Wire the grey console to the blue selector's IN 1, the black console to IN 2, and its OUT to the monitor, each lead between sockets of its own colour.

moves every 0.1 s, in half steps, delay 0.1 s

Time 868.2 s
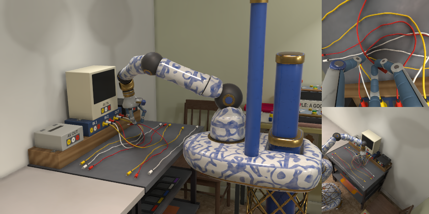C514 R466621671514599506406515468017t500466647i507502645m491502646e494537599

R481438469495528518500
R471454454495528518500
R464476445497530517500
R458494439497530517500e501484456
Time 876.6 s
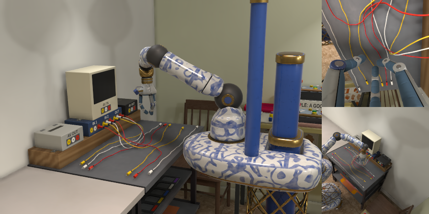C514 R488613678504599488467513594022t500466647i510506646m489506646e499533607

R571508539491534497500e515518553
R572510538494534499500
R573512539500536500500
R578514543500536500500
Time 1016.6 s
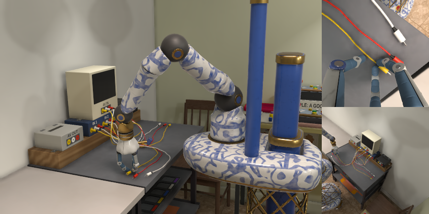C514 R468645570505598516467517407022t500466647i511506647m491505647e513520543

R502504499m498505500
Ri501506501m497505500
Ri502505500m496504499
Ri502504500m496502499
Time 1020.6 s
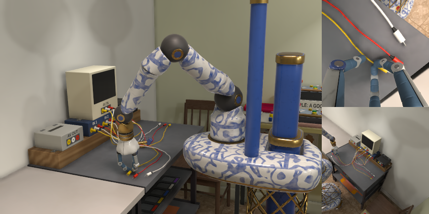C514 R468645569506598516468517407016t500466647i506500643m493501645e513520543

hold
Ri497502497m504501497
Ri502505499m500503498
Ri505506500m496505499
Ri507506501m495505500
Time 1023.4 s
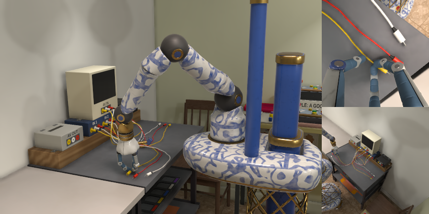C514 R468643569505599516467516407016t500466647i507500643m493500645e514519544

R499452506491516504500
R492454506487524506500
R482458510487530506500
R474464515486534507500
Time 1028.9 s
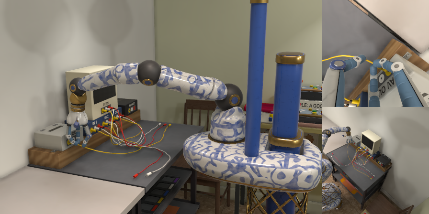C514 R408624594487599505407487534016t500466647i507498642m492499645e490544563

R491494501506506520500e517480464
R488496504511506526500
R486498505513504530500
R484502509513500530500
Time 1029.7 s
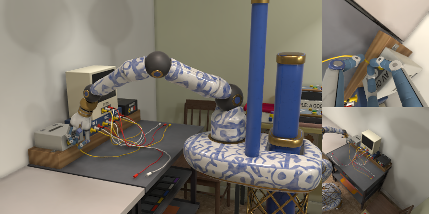C514 R404623595455587518419451533024t500463647i507490639m492492642e498535551

R491502504499500498500m510508499
R497502502497500492500
R500500500494500485500
R503500498492500478500
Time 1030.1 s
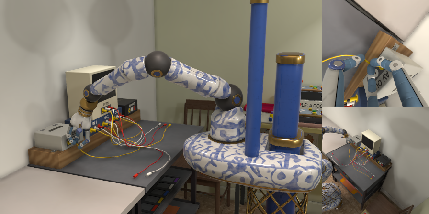C514 R405623595461591516416458534021t500464647i507493640m493494643e497536552

R506498498490500475500
R508498497490500478500
R504498499493500486500
hold
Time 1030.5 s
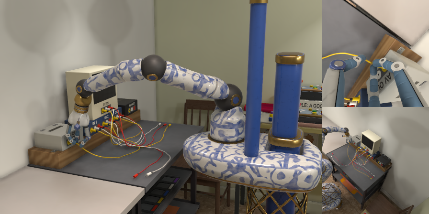C514 R406623594475596510411473537016t500466647i507498642m493500645e494539557

R502500499
hold
hold
hold
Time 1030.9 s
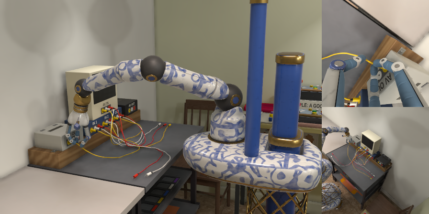C514 R406623594475596510411474537016t500466647i507499642m493500645e494539557

Ri498501500m501501500
Ri510506504m492505502
Rm492504501
Ri511505504m493504501
Ri503502502m498502501
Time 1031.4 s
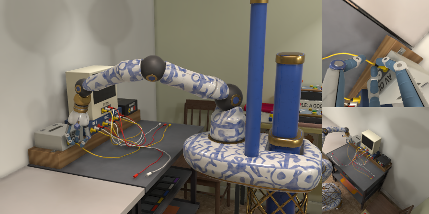C514 R407623594475596510411474537027t500466647i516504646m486504646e494539557

Ri497501501m502501501
Ri494501500m504501500
hold
Ri496500500m503500500
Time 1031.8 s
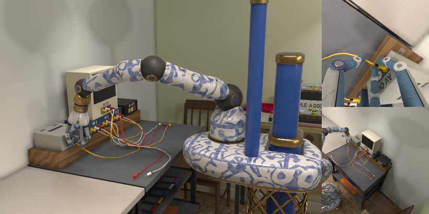C514 R407623594475596510411474537024t500466647i512506647m488505647e494539557

Ri498500500m503500500
Rm504500500
Rm505501499
R502496499i498501499m506501498
R515480494i497501498m506501497
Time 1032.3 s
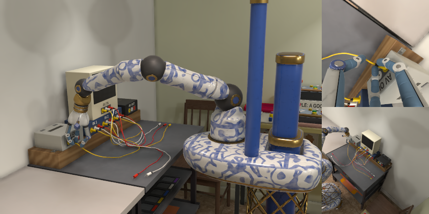C514 R407623594475596510411474537023t500466647i511505647m490506647e494539557

R531462488501496497500i496501498m505501496e524466479
R550458480498486494500i499500500m500500499e534452479
R565466475496474491500i501500501m497500501e539444486
R557478480496476488500m496499502
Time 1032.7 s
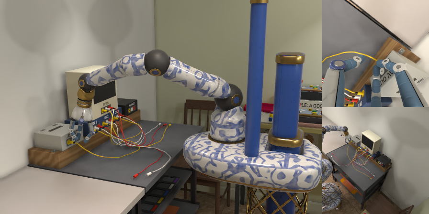C514 R415616590477597507408476530020t500466647i509506646m494507645e501529553

R528490491
R506498498
hold
R502498499500500500500
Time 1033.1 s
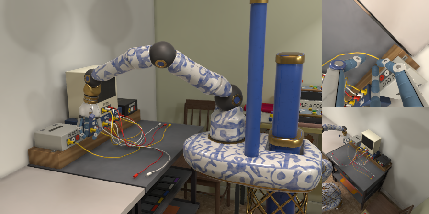C514 R421613588481598505405480522021t500466647i510506646m490505646e503527553

R515498494499494498500
R535496488499486496500
R554492480500478493500
R567492473498470489500
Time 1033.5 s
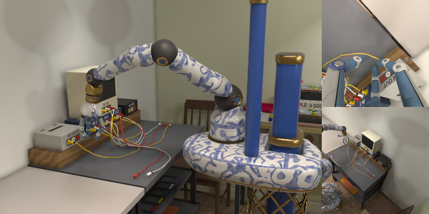C514 R426613587482598503403482515022t500466647i510506646m490505646e507521552

R569492474499468488500
R569494477501466487500e536468492
R568498475501466487500e533472492
R565500475501466487500e531474496
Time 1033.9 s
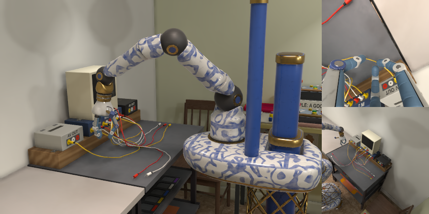C514 R441611581490599500401490491022t500466647i510506646m490505646e516513551

R563504476501464487500e529478497
R562506477503464486500
R561508475504466488500
R561510475505466489500
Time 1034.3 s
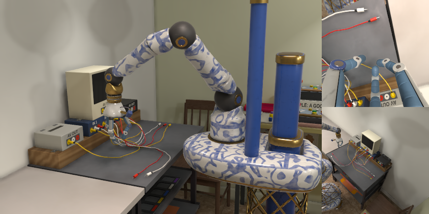C514 R456612575499600500407499464022t500466647i510506646m490505646e523508550

R562512474506466488500
R562512474506466488500
R564516473506466488500
R565520475508466490500e530490484
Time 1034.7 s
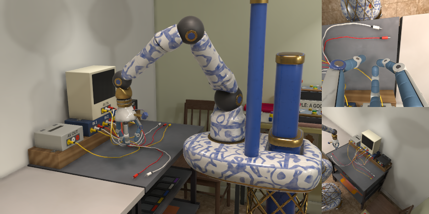C514 R470615570506600505420508441022t500466647i510506646m490505646e530504549

R562528474508468490500e525496480
R556534476506470491500e518500480
R542544483505478494500
R523552491503488498500
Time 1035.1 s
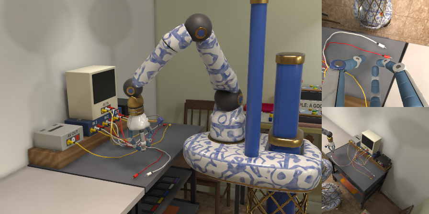C514 R483622565510599512436516424022t500466647i510506646m490505646e534504544

R508548497502494499500
R503538501
R501524502
hold
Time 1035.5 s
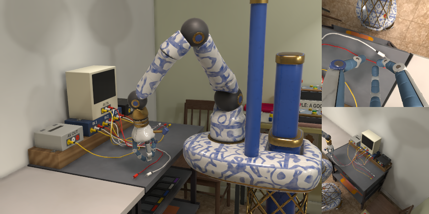C514 R485632564511598514440518422022t500466647i510506646m490505646e529508542

hold
hold
R500500500
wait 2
R508512504500496500500
R517526507500492500500
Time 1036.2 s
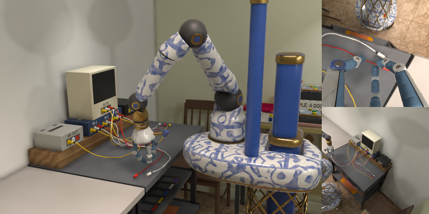C514 R485633564510598514440517422022t500466647i510506646m490505646e528508542

R522532507500490500500
R521534505500490500500
R512532504
R506528501
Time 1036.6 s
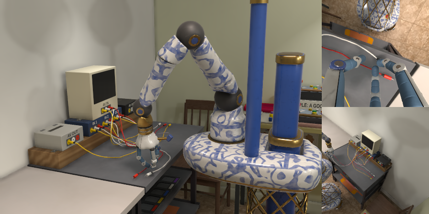C514 R490640566509598515446517418022t500466647i510506646m490505646e525511542

R503522501
R500516500500498500500
R500510500
hold
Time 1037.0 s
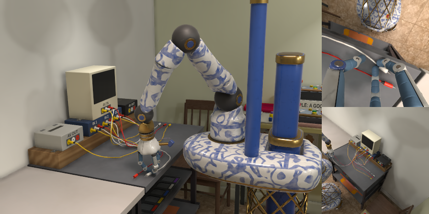C514 R490645566509598515446518417021t500466647i510506646m490505646e522513541

Ri501500501m499502501
Ri502500501m499503501
Ri503500502m499504502
Ri504500502m499505502
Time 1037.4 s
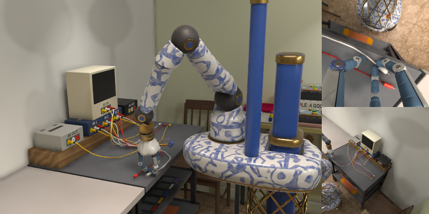C514 R490645566509598515446517417021t500466647i509506646m490505646e522513542

Rm499506502
Ri490493493m512496493
Ri487492492m514493492
Ri487494493m512493493
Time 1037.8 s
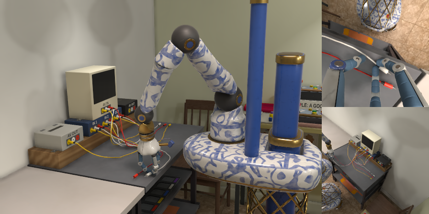C514 R490645566509598515446517417019t500466647i509503645m493505645e522513542

Ri490499496m508497496
Ri492502497
hold
Ri493503497
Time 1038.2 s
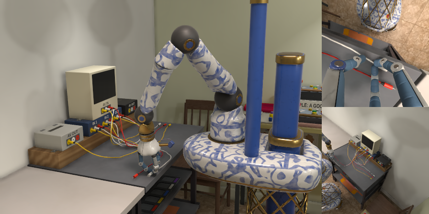C514 R490645566509598515446518417016t500466647i508500645m493502645e522513541

hold
hold
hold
Ri488497493m510495493
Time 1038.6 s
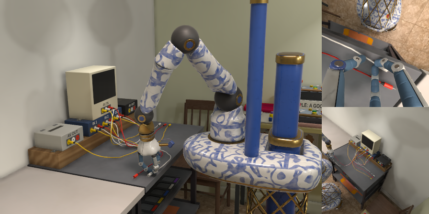C514 R490645566509598515446518417017t500466647i508501645m494503645e522513541

Ri486496491m513494491
hold
Ri487498493m512496493
Ri488500494
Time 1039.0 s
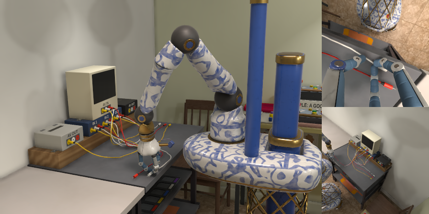C514 R490645566509598515446518417016t500466647i507499643m494500643e522513541

Rm512498494
hold
hold
hold
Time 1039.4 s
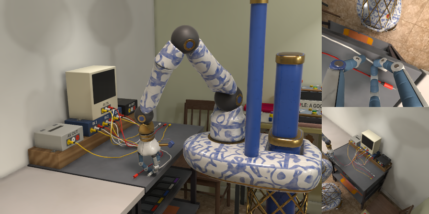C514 R490645566509598515446518417016t500466647i507499643m494500644e522513541

R501478502498500501500e517486503
R499456503495502503500e531470513
R493446507491512504500
R479448512487522506500
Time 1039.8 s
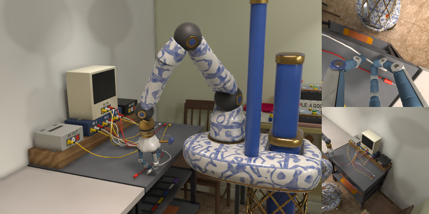C514 R490639566508599512445514418016t500466647i507499643m494500644e527507545

R465456519486528507500
R457466525484530509500
R450476527485532510500
R450480527487532509500
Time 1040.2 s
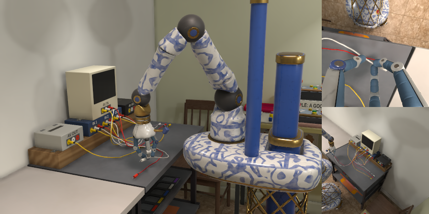C514 R481630570503600499428502431016t500466647i507499643m494500644e527503554

R450482527488532511500
R452484526490534510500
R450484527492536506500e479512505
R446486527494534502500
